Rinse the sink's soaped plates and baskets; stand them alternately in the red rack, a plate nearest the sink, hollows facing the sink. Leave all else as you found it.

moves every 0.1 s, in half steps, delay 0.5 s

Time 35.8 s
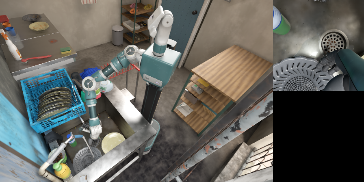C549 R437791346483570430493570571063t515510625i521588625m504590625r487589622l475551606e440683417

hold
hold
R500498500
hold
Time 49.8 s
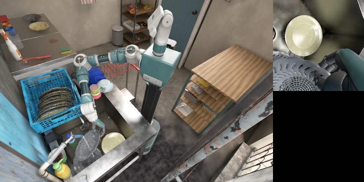C549 R452740351479575437577553537000t517556619i521568624m504566624r488564621l472567609e425661442

hold
hold
hold
Ri499486496m500495498r501498499
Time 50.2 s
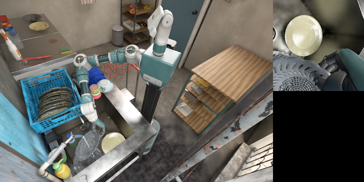C549 R452740351479575437576553537000t517556619i521568624m504566624r488564621l472567609e425661442

hold
hold
hold
hold
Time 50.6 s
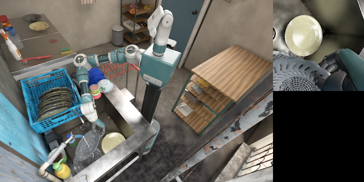C549 R452740351479575437576553537000t517556619i521568624m504566624r488564621l472567609e425661442

hold
hold
hold
hold
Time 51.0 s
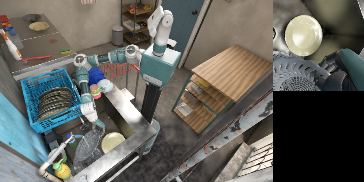C549 R452740351479575437576553537000t517556619i521568624m504566624r488563621l472567609e425661442

hold
hold
hold
hold
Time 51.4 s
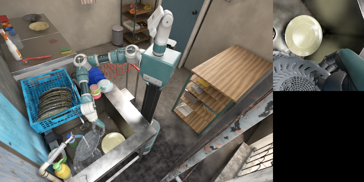C549 R452740351479575437576553537000t517556619i521568624m504566624r488563621l472567609e425661442

hold
hold
hold
hold
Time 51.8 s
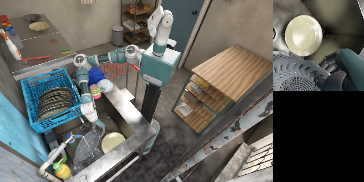C549 R452740351479575437576553537000t517556619i521568624m504566624r488563621l472567609e425661442

hold
hold
hold
Rt500512494r500498499
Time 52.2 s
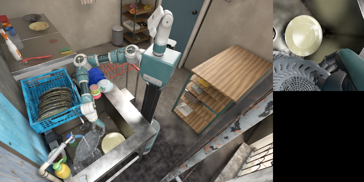C549 R452740351479575437576553537000t517556619i521568624m504566624r488563621l472567609e425661442

hold
hold
hold
Rt501513493r500499500
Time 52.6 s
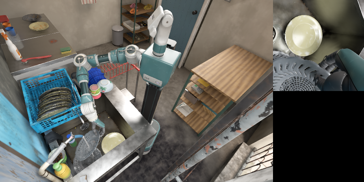C549 R452740351479575437576553537000t517556619i521568624m504566624r488563621l472567609e425661442

hold
hold
hold
hold
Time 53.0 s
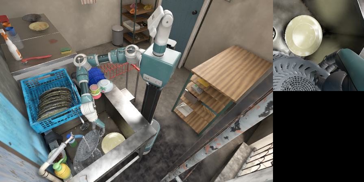C549 R452740351479575437576553537000t517555620i521568624m504566624r488563620l472567609e425661442

hold
hold
hold
hold
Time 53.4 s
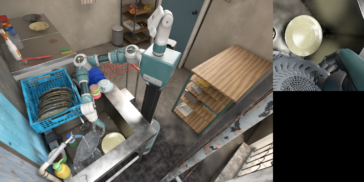C549 R452740351479575437576553537000t517555620i521568624m504566624r488563621l472567609e425661442

hold
hold
hold
hold
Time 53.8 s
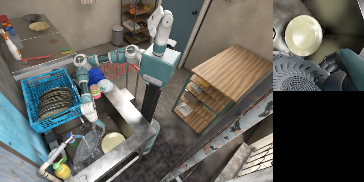C549 R452740351479575437576553537000t517555620i521568624m504566624r488563621l472567609e425661442

hold
hold
hold
hold
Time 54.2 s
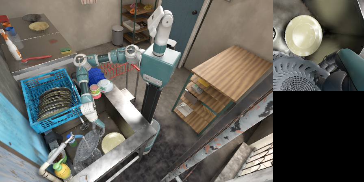C549 R452740351479575437576553537000t517555620i521568624m504566624r488563621l472567609e425661442

hold
hold
hold
hold
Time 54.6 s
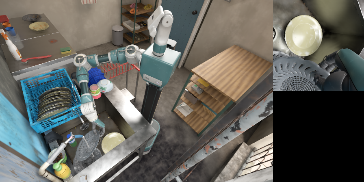C549 R452740351479575437576553537000t517555620i521568624m504566624r488563621l472567609e425661442

hold
hold
hold
hold
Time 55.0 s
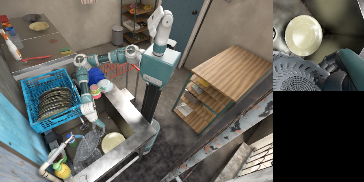C549 R452740351479575437576553537000t517555620i521568624m504566624r488563621l472567609e425661442

hold
hold
hold
hold
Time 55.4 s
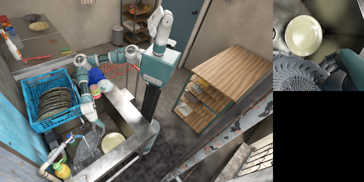C549 R452740351479575437576553537000t517555620i521568624m504566624r488563621l472567609e425661442

hold
hold
hold
hold
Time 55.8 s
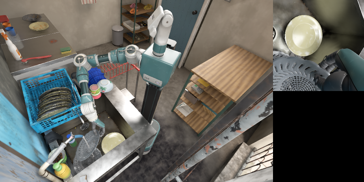C549 R452740351479575437576553537000t517555620i521568624m504566624r488563621l472567609e425661442

hold
hold
hold
hold
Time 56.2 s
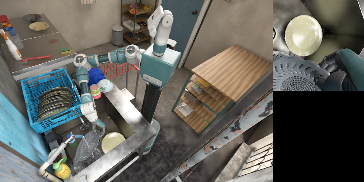C549 R452740351479575437576553537000t517555620i521568624m504566624r488563621l472567609e425661442

hold
hold
hold
hold
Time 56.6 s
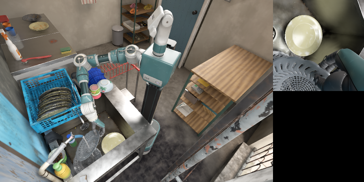C549 R452740351479575437576553537000t517555620i521568624m504566624r488563621l472567609e425661442

hold
hold
hold
hold
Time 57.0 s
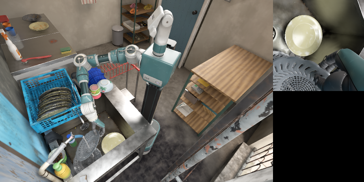C549 R452740351479575437576553537000t517555620i521568624m504566624r488563621l472567609e425661442

hold
hold
hold
hold
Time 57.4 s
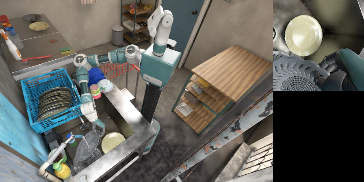C549 R452740351479575437576553537000t517555620i521568624m504566624r488563621l472567609e425661442

hold
hold
hold
hold
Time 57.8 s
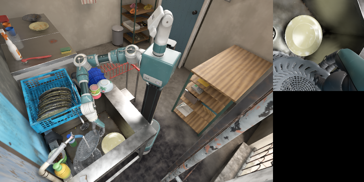C549 R452740351479575437576553537000t517555620i521568624m504566624r488563621l472567609e425661442

hold
hold
hold
hold
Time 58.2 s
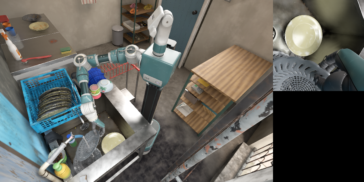C549 R452740351479575437576553537000t517555620i521568624m504566624r488563621l472567609e425661442

Rt500513492i500485495m500496499
hold
hold
hold
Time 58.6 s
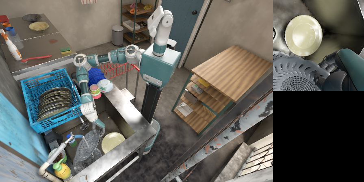C549 R452740351479575437576553537000t517555620i521568624m504566624r488563621l472567609e425661442

hold
hold
hold
hold
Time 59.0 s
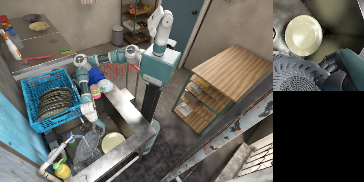C549 R452740351479575437576553537000t517555619i521568624m504566624r488563621l472567609e425661442

hold
hold
hold
hold
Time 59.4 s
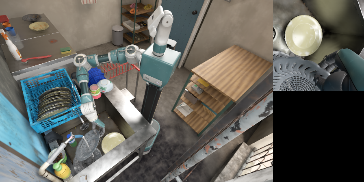C549 R452740351479575437576553537000t517555619i521568624m504566625r488563621l472567609e425661442

R504496498498504496500
R506492496494510492500
R510488494490520484500
R512486492487526480500
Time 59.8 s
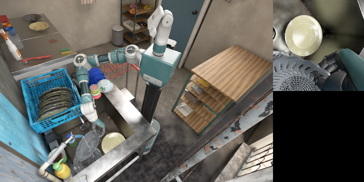C549 R452740351479575437576553537000t517555619i521568624m504566625r488563621l472567609e425661442

R516486498487528478500
R518488508490522482500
R518492518494514490500
R515494520496506496500
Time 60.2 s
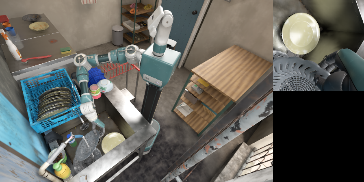C549 R452739351479574436580550532000t517555619i521568624m504566625r488563621l472567609e425661443

hold
R502500498
R491500478
R487498466
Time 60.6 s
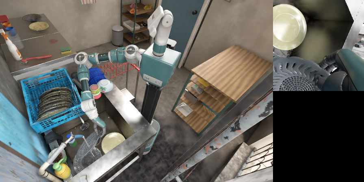C549 R455737351478572434591540513000t517555619i521568624m504566625r488563621l472567609e425661448

R485498462
R485498466
R491498478
hold
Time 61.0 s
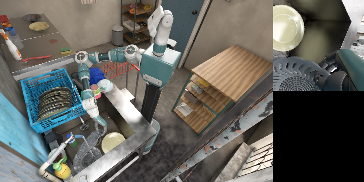C549 R455736352477571434591539511000t517555619i521568624m504566625r488563621l472567609e425661451

R508496512500500498500
R515490528500502496500
R517480542498506486500
R515468550495510476500
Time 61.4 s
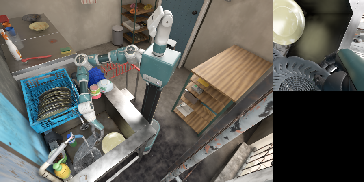C549 R452736344478572434591539512000t517555619i521568624m504566625r488563621l472567609e425662445

R513458554493512466500
R509452552491514460500
R505454550491516460500
R501456544493516462500
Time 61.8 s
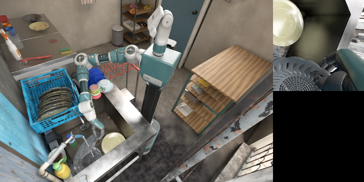C549 R453735347479572434592537511000t517555619i521567624m504566625r488563621l472567609e425662447

R501460536493516464500
R499464530491516464500t500512493m500495498r499499500l500499500
R499468524489516466500
R498470516487516468500
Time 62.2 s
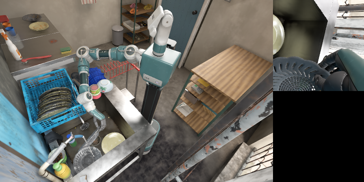C549 R455727358490572432599513500000t517555619i521567624m504566625r488563621l472567609e425658461

R500472508485516470500
R500474502483518470500r501500500l500501500
R498476498483520470500
R498476492483522472500
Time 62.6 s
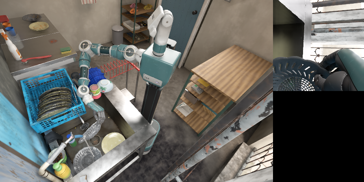C549 R455719365500570428598487488000t517555619i521567624m504566624r488563621l472566609e427653473

R498478488481522472500
R498482484479524473500t500512494r500498499l500499500
R495486478477528473500
R495486474477530471500
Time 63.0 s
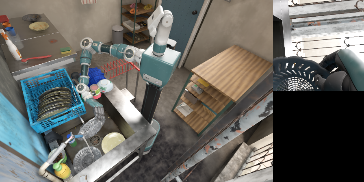C549 R455713367505561421591465479000t517555619i521567624m504566624r488564621l472566609e429651478

R493490472477532471500
R491492470477536471500e508548488
R491494468477538471500
R491496468477538471500
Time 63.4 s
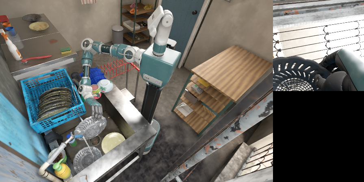C549 R454708364502549413578445471000t517556619i521567624m504566624r488564621l472566609e430652480

R491498476481532476500
R494498486488522486500
R498498494494512494500
hold
